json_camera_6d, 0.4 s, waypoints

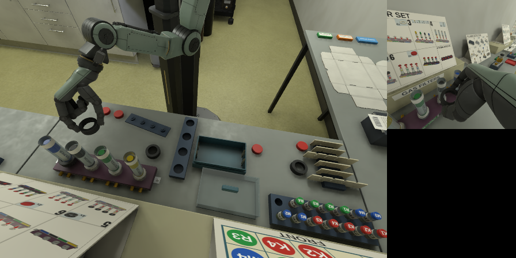R -325 -16 544, 18 88 44, -92 30 -23, 30, tips 19 22 149, 19 89 150, 8 53 76, -13 51 68. Base. Camera 622, 2 -57 -82
{"arm": {"position": [-0.325, -0.016, 0.544], "rotation": [0.339, 0.370, -0.865, -0.925, 0.302, -0.233], "gripper": 0.030, "thumb": [0.019, 0.022, 0.149], "index": [0.019, 0.089, 0.150], "middle": [0.008, 0.053, 0.076], "ring": [-0.013, 0.051, 0.068]}, "base": [0.000, 0.000, 0.000]}

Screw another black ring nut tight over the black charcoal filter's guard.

{"arm": {"position": [-0.354, 0.020, 0.490], "rotation": [0.359, 0.364, -0.859, -0.914, 0.323, -0.245], "gripper": 0.015, "thumb": [0.021, 0.041, 0.145], "index": [0.022, 0.069, 0.146], "middle": [0.008, 0.053, 0.076], "ring": [-0.013, 0.051, 0.068]}, "base": [0.000, 0.000, 0.000]}
